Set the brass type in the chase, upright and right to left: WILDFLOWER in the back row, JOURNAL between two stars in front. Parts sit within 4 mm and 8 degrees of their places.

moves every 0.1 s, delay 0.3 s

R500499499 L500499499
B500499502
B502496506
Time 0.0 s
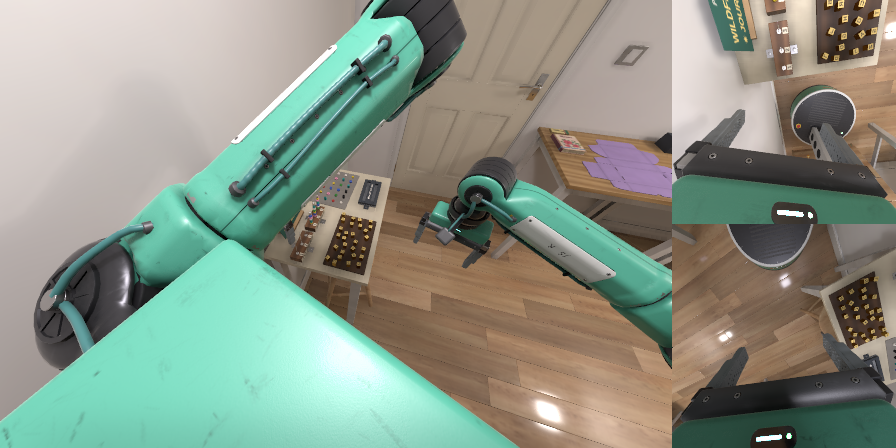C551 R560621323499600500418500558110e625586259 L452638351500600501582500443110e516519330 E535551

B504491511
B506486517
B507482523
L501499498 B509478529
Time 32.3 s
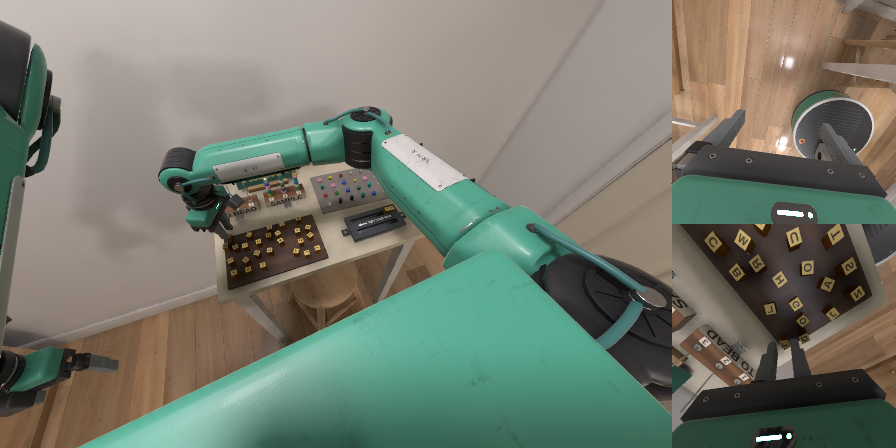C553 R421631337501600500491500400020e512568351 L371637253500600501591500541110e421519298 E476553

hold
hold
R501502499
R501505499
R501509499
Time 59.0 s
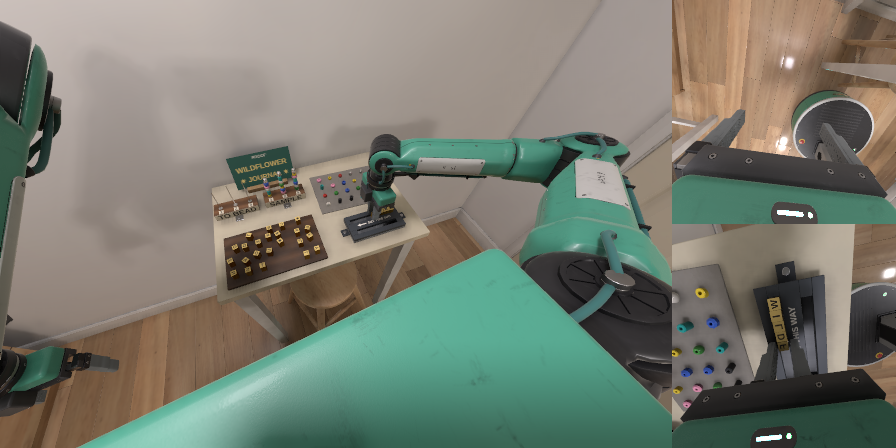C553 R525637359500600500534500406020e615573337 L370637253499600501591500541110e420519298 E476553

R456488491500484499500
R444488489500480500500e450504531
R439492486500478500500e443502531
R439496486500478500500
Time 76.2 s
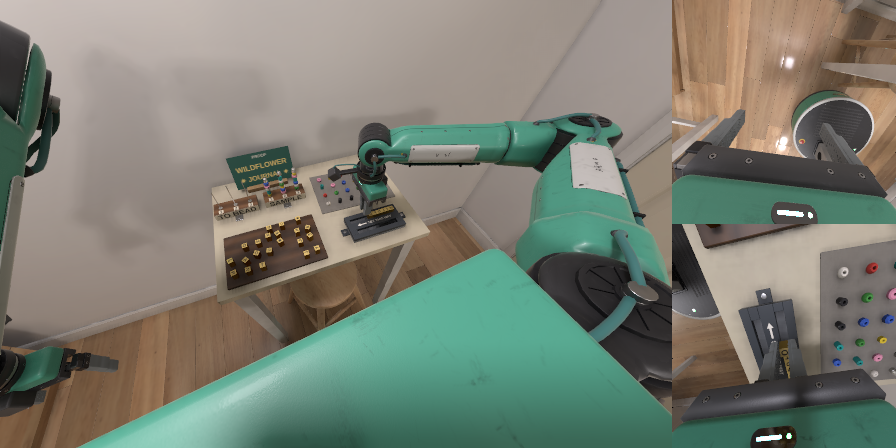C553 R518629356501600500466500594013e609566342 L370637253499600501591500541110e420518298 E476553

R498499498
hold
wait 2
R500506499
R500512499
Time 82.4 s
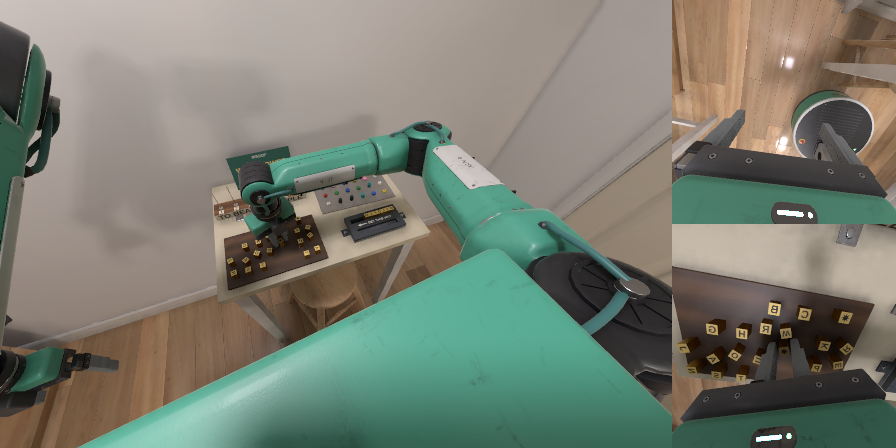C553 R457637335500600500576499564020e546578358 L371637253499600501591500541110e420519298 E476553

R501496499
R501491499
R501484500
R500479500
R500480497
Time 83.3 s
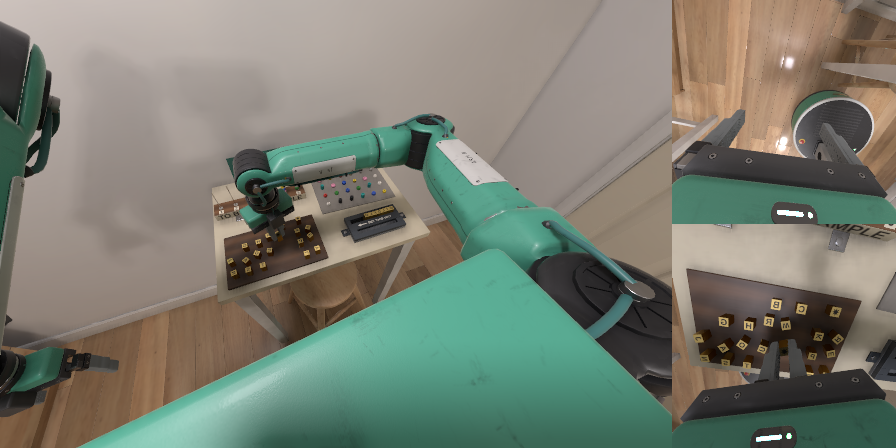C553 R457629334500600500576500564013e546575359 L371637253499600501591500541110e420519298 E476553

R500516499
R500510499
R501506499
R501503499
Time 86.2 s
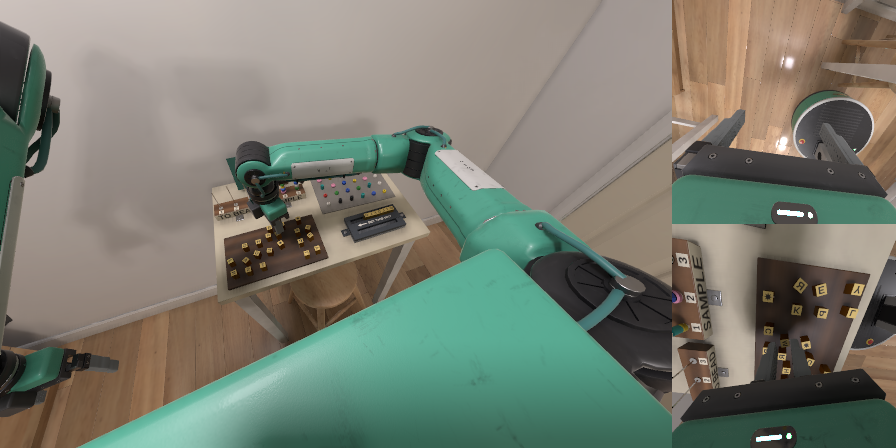C553 R455631341500600500561500421020e547581357 L371637253499600501591500541110e420519298 E476553

R501504499
R501509498
R501512499
R500511499
R500509499
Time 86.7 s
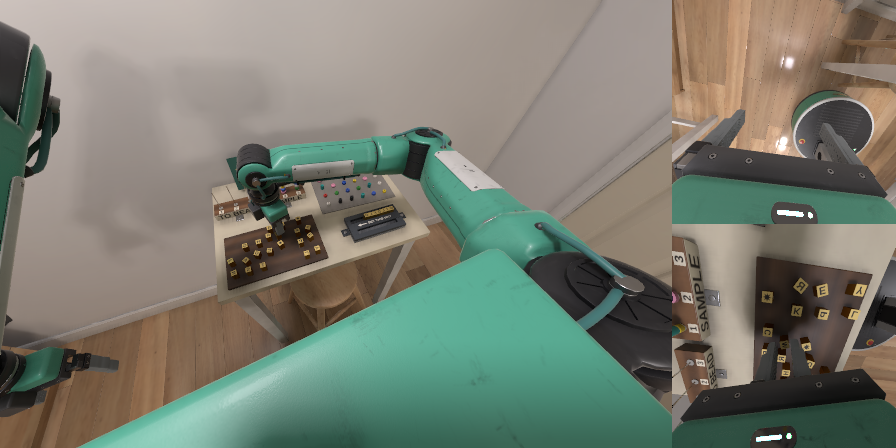C553 R456632341500600500562500421020e547582357 L371637253499600501591500541110e420519298 E476553

R500506499
hold
hold
hold
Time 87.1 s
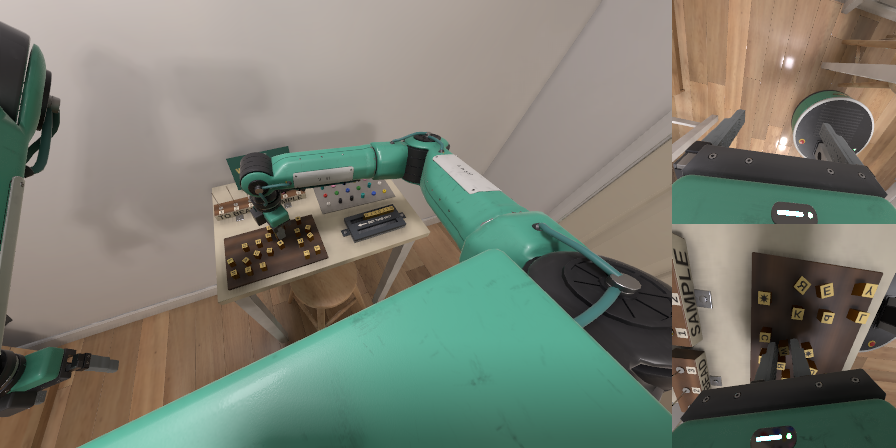C553 R456637341500600500562500421020e547584357 L371637253499600501591500541110e420519298 E476553

R501499499501501500480
hold
R500499499500500500500
R500499500
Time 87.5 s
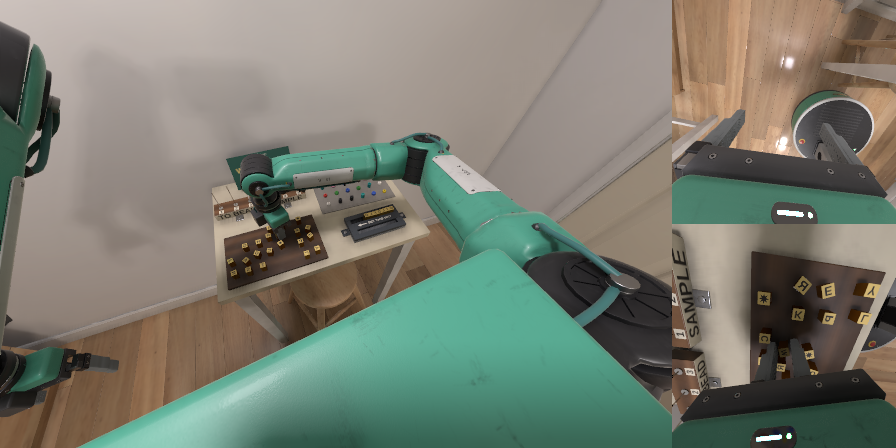C553 R456637341500600500561500421018e547585357 L371637253499600501591500541110e420519298 E476553

R500496500
R501490499
R501483499
R500478499
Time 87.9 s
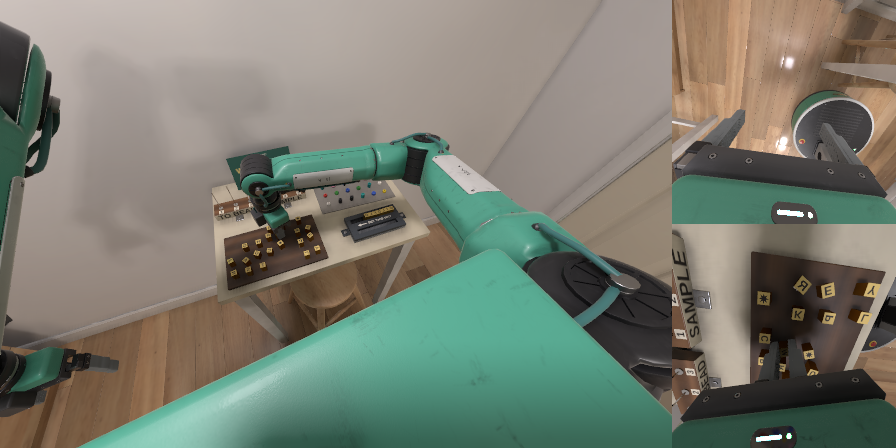C553 R456637341500600500561500421013e547585357 L371637253499600501591500541110e420519298 E476553

R505479500500493499500
R513486502500482499500
R525492505500468500500
R534494508499455500500
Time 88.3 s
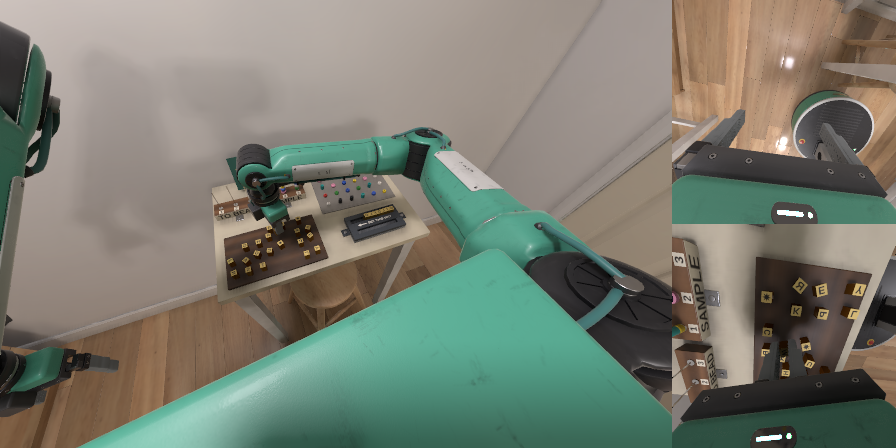C553 R456630341500600500562500421013e547582357 L371637253499600501591500541110e420519298 E476553

R539495509499448500500e541485501
R541497509500445499500e542486499
R540499508500444499500
R539499508499445499500
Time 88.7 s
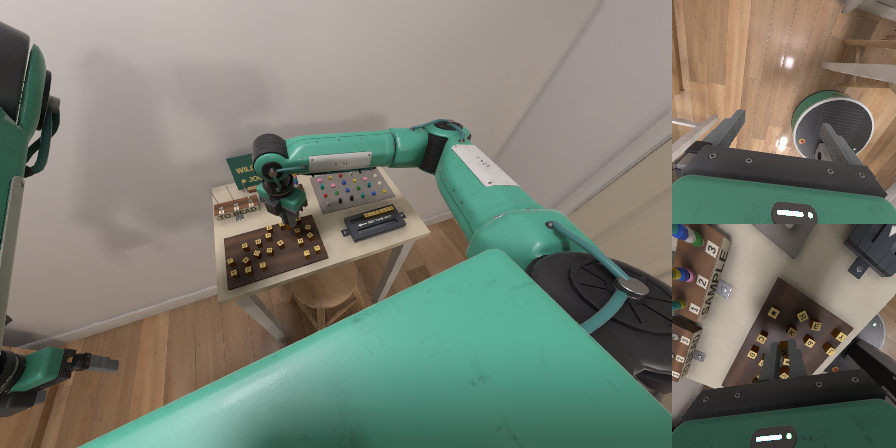C553 R466627343500600500592500462013e556578358 L370637253500600501591500541110e420519298 E476553

R540499509499444500500
R540499509499445500500
R540499508500445500500
R539499508500445499500
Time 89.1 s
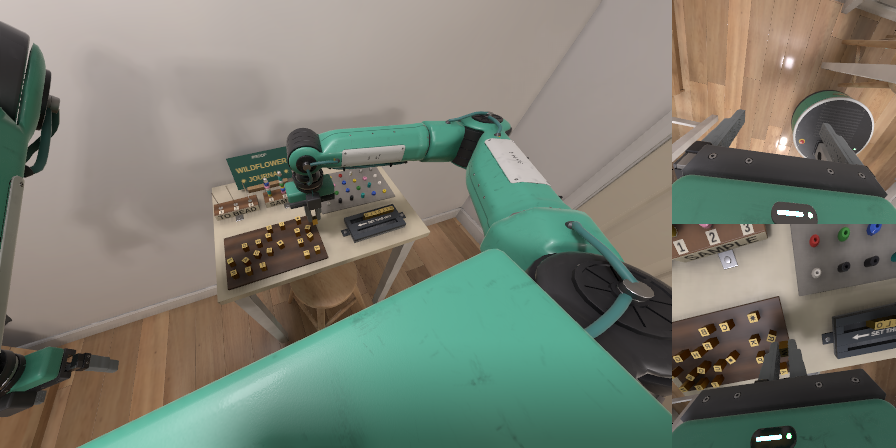C553 R483626348500600500592500539013e573573357 L370637253500600501591500541110e420519298 E476553

R540500509500444499500e538490485
R540501509499444499500e538491483
R536501507499450500500e533492483
R528501505499460500500
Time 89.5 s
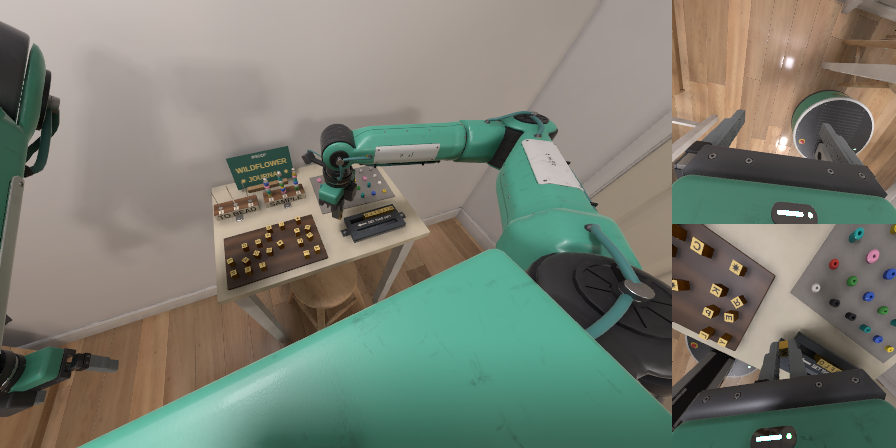C553 R500626352500600500536499593013e590570352 L370637253499600501591500541110e420519298 E476553

R518503504500473500500
R508506501500487499500
R501506499
hold
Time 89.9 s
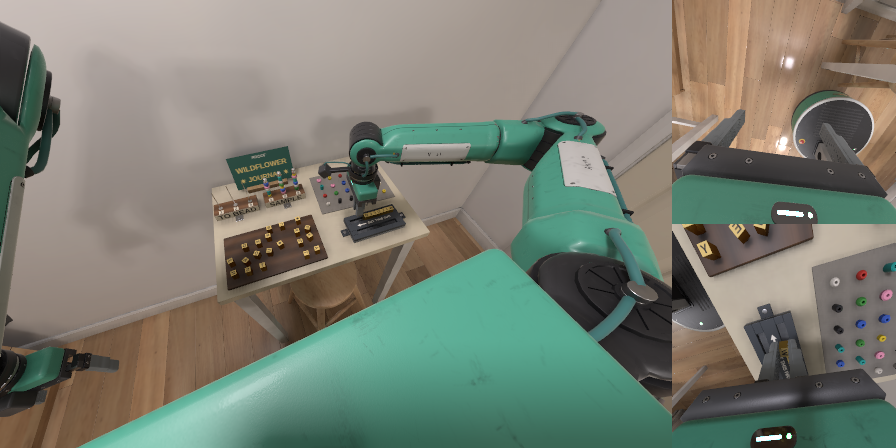C553 R513628355500600500472500596013e604567345 L370637253499600501591500541110e420519298 E476553

hold
R500499499
hold
R499502499
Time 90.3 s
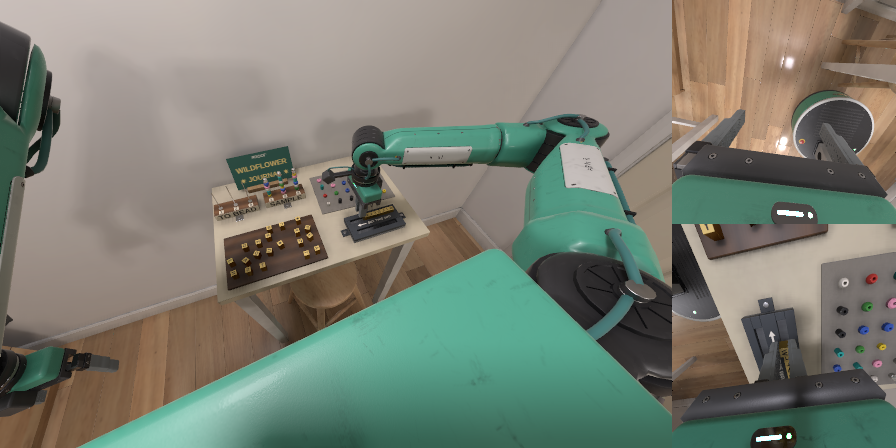C553 R514630355501600500466500594013e606568344 L370637253499600501591500541110e420519298 E476553

R499508499
R499512499
R499512499
R500510499501499501500
R501508499
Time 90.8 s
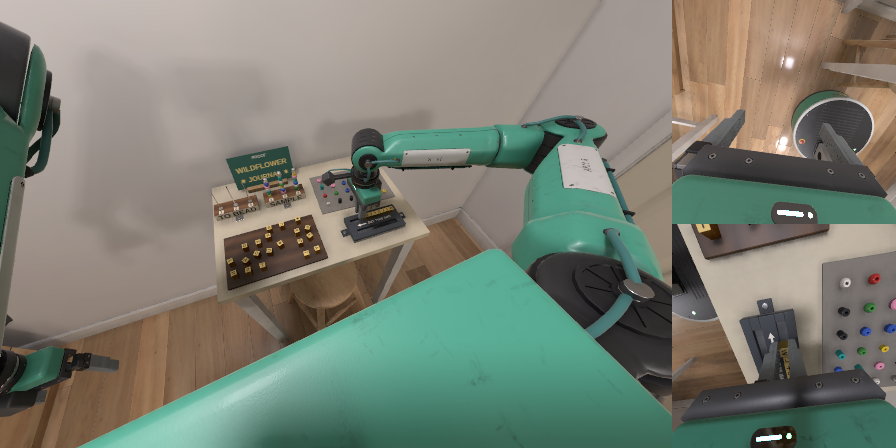C553 R514632355501600500466500594013e606568344 L370637253499600501591500541110e420519298 E476553

R502506499500500500500
R502503500
R502500500
hold
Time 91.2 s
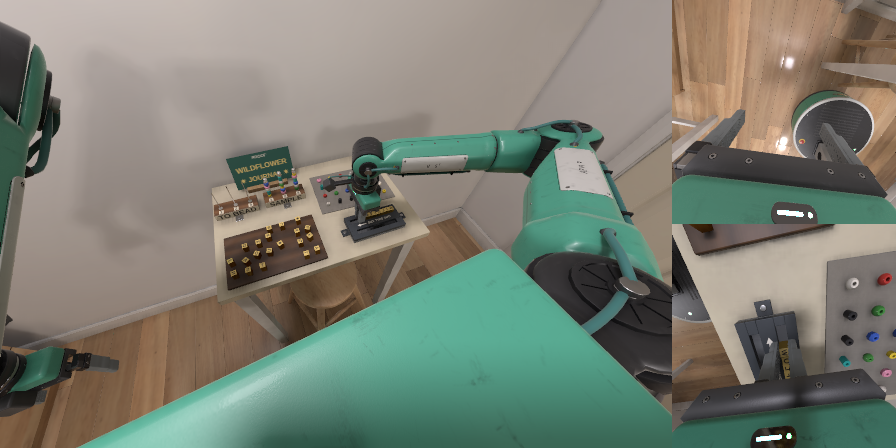C553 R514637355500600501465499594013e606570344 L370637253499600501591500541110e420519298 E476553

R500499499
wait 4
R499499499
hold
hold
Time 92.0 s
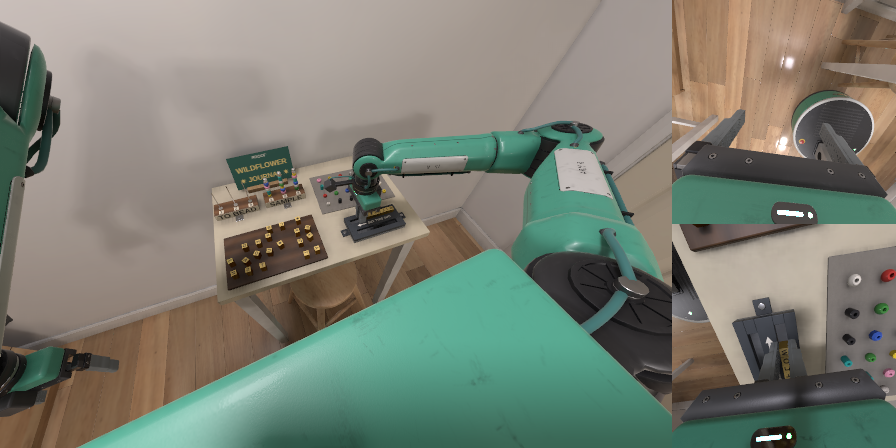C553 R515637356500600500466500594013e606570343 L370637253499600501591500541110e420519298 E476553

hold
R500499499500500500510
R500499499500500500506
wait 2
R500494498
R499484498
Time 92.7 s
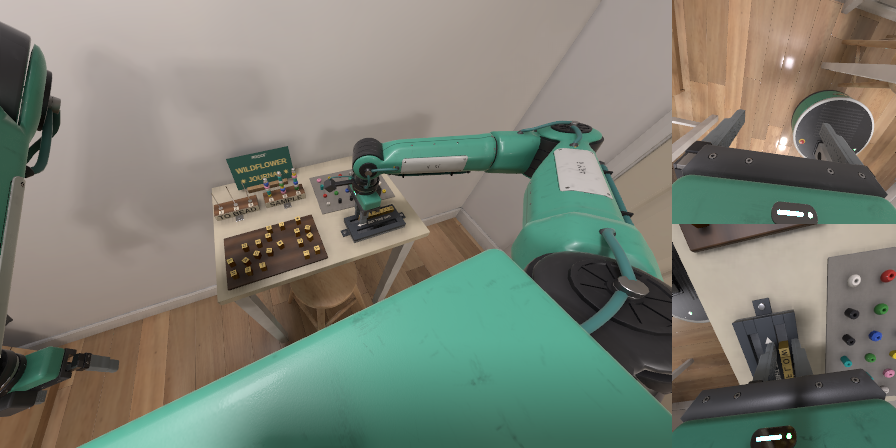C553 R515637356500600500466500594019e606570344 L370637253499600501591500541110e420519298 E476553

R493476496500506500500
R481476490500517500500
R466482483501531500500
R452490477501543500500e455504524
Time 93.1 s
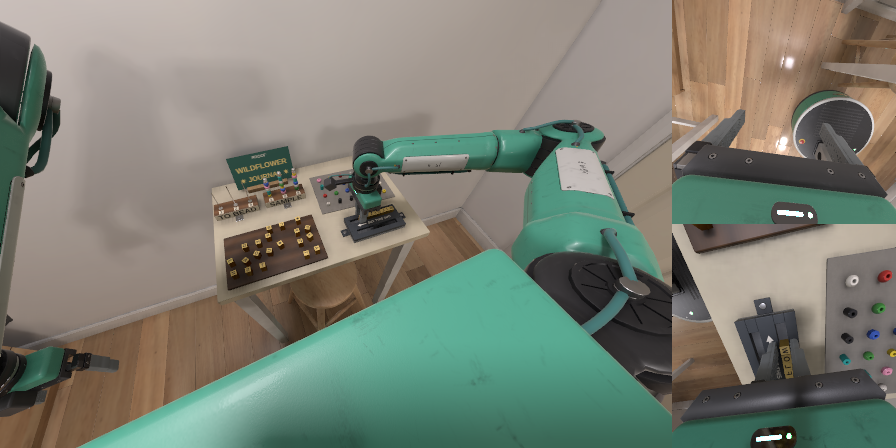C553 R515635355500600500466500594019e606570343 L370637253499600501591500541110e420519298 E476553

R445496473501550500500e443507525
R443499472500552500500e438510522
R449501474500547501500e444512516
R459503478501539501500e455510511
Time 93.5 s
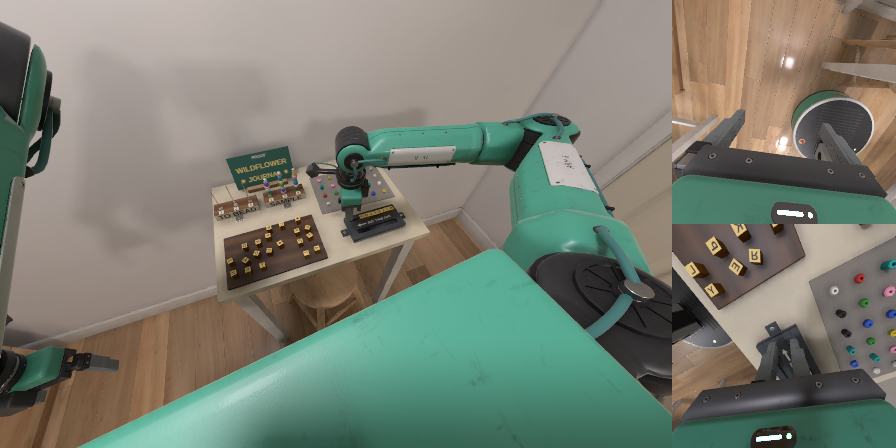C553 R502627350500600500505500600019e595569350 L370637253499600501591500541110e420519298 E476553

R474506485501526500500
R488509493500512500500
R498508498
R501504500
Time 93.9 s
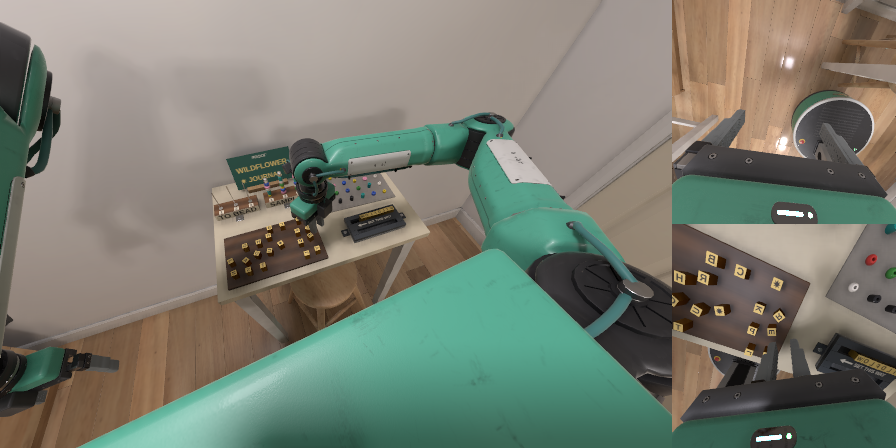C553 R482628339500600500565500576019e573573357 L371638253499600501591500541110e420519298 E476553

hold
hold
hold
R501503500
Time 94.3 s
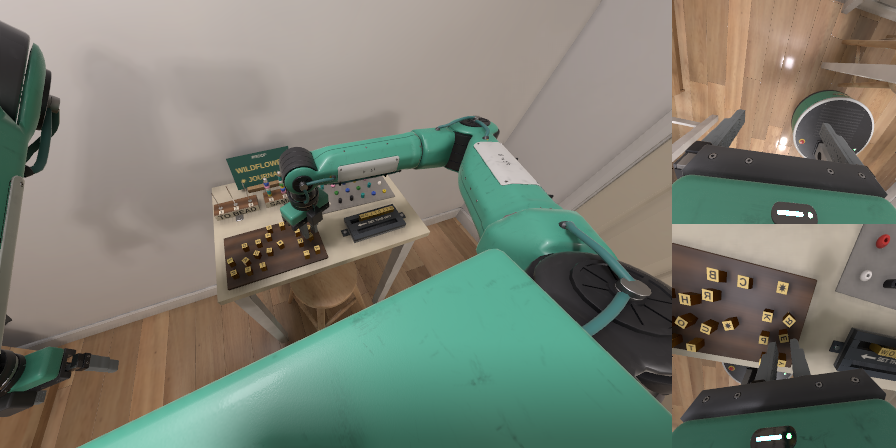C553 R478631338501600500573500568019e569575357 L370637253499600501591500541110e420519298 E476553

R501508500
R501511500
R500511499
R500509499
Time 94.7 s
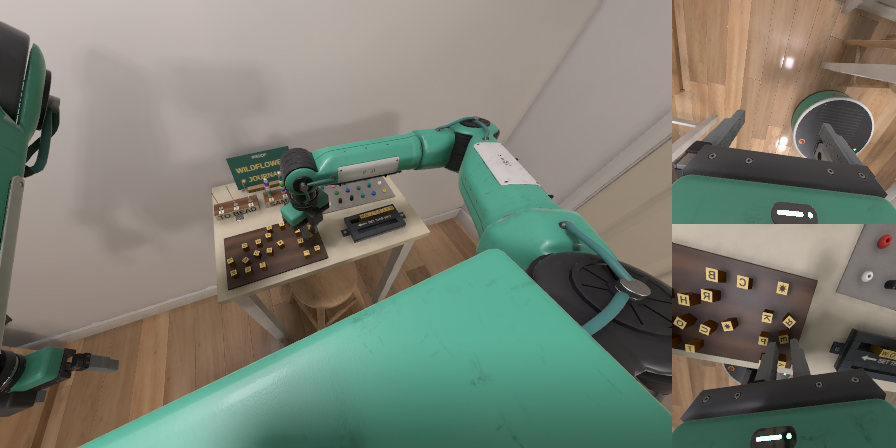C553 R479632338500600500573500568019e569576357 L370637253499600501591500541110e420519298 E476553

R500506499
hold
hold
hold
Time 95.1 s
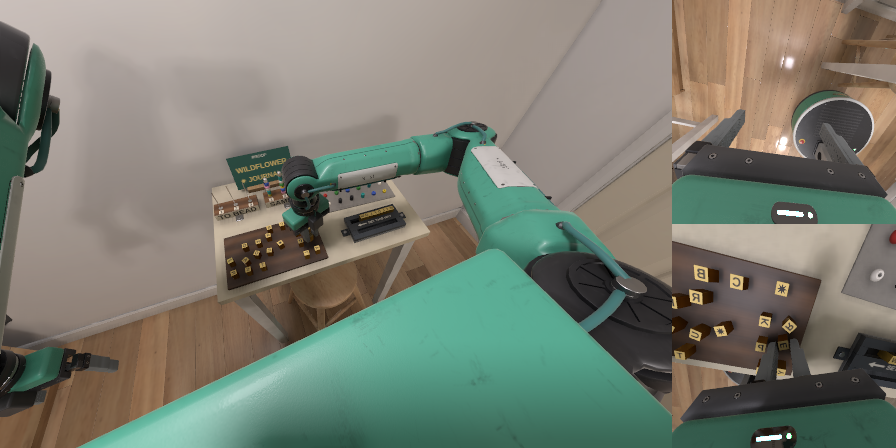C553 R479637338501600500573500568019e569578357 L370637253499600501591500541110e420519298 E476553

R500499499500501500481
hold
hold
hold
R501496499
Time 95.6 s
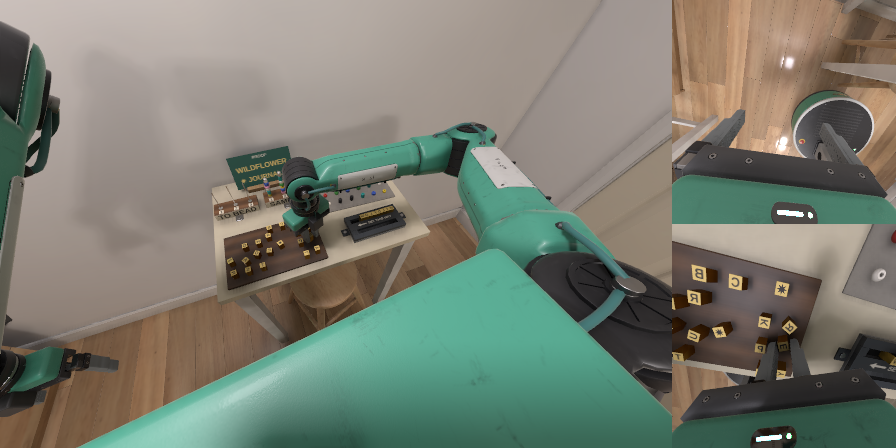C553 R479637338500600500573500568015e569578357 L370637253499600501591500541110e420519298 E476553

R501491499
R500484500
R500478500
R503478501500506500500
